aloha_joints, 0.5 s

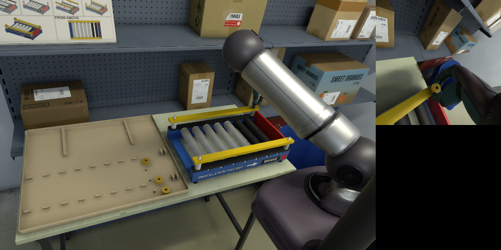R joints -27 67 -63 93 64 28 2, 609 -194 131, 0 0 -100, 57 -82 0, 22, tips 14 29 125, 24 66 126, 6 66 126, -10 43 56, -22 42 51. Torso joints 666. Base. Camera -156 539 710, 71 -38 -59, -39 -91 13
[-0.475, 1.163, -1.105, 1.618, 1.112, 0.480, 0.040, 0.23, 0.014, 0.029, 0.125, 0.024, 0.066, 0.126, 0.006, 0.066, 0.126, -0.010, 0.043, 0.056, -0.022, 0.042, 0.051, 0.666, 0.000, 0.000, 0.000]

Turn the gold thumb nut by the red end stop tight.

[0.008, 0.812, -0.478, 1.683, 1.388, 0.239, -1.119, 0.36, 0.015, 0.022, 0.124, 0.024, 0.072, 0.126, 0.006, 0.071, 0.126, -0.010, 0.041, 0.060, -0.022, 0.040, 0.055, 0.665, 0.000, 0.000, 0.000]
